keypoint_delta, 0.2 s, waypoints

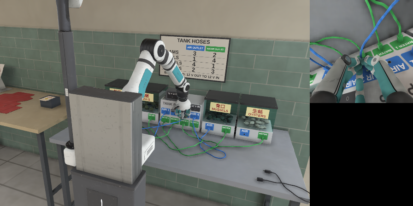R 206 637 1506, 11 95 30, 15 -31 94, 11, tips 0 -12 146, 9 -2 144, 12 10 145, -12 7 146, -4 -2 142. Base. Camera 751, 1 34 94, 100 -2 0

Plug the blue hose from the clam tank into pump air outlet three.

R501498502505496516501503494t500509495i490502494m489493494r514491492l507503496 B500500500
